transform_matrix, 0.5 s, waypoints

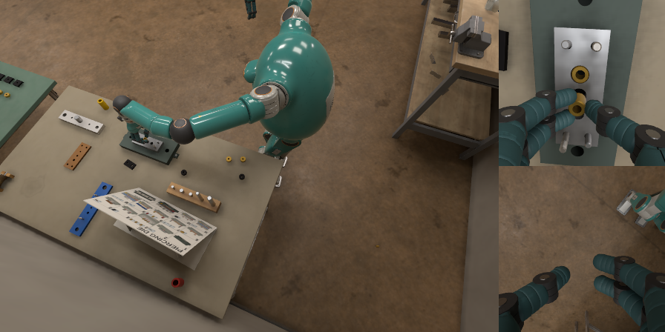R 292 -371 1070, 0 0 -100, -58 81 0, 22, tips 0 -20 146, 12 19 146, -12 19 147. L 572 408 935, 1 5 -100, -9 -99 -5, 7, tips 0 11 146, 12 -13 146, -12 -14 147. Base. Camera -109 837 1983, 14 -38 -92, -95 -30 -2
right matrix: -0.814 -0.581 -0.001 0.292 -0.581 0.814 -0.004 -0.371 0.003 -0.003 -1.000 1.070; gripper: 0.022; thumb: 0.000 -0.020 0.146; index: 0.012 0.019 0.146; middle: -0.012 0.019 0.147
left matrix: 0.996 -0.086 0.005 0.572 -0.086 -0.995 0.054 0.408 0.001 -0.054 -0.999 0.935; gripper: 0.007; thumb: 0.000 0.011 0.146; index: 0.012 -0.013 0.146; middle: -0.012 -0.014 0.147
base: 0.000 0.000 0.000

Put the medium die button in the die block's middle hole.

right matrix: -0.814 -0.581 0.000 0.292 -0.581 0.814 0.002 -0.370 -0.001 0.002 -1.000 1.070; index: 0.012 0.018 0.146; middle: -0.012 0.020 0.147
left matrix: 0.996 -0.086 0.006 0.572 -0.086 -0.995 0.054 0.408 0.001 -0.054 -0.999 0.929; gripper: 0.000; thumb: 0.000 0.007 0.144; index: 0.012 -0.010 0.145; middle: -0.012 -0.009 0.144
